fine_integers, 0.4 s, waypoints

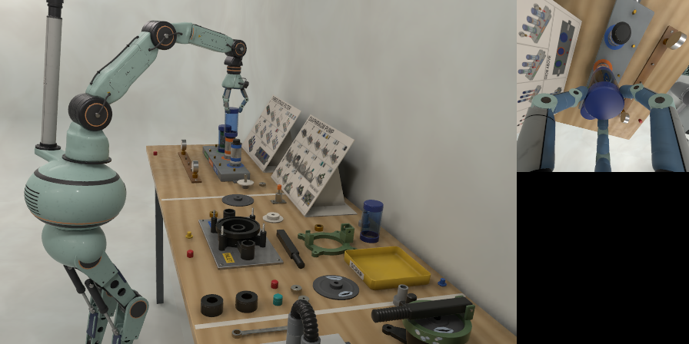R 585 -61 250, -2 -1 -100, -80 60 1, 51, tips 0 -32 146, 31 18 146, -28 16 146. Base. Camera -825 -1632 641, 68 67 -30, 71 -70 5
58497,-6100,24975,13914,-27915,-40,5074,0,-3213,14637,3068,1788,14616,-2798,1648,14613,0,0,0

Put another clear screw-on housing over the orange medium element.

58466,-5980,20752,13915,-27926,-37,3607,0,-956,13757,468,-112,13316,-215,76,13326,-4,3,0
